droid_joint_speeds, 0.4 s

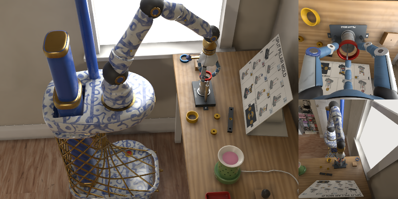R joints -23 25 -10 108 6 47 -51, 481 116 147, 0 0 -100, 49 87 0, 53, tips 0 -35 146, 30 17 146, -29 17 146. Torso joints 524. Base. Camera 179 -1242 1537, 1 66 -75, 100 -4 -2

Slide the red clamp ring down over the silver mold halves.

[0.01, 0.07, 0.02, 0.04, 0.01, -0.11, -0.01, 0.73, 0.000, 0.000, 0.000, 0.000, 0.000, 0.000, 0.000, 0.000, 0.000, 0.000, 0.000, 0.000, 0.000]
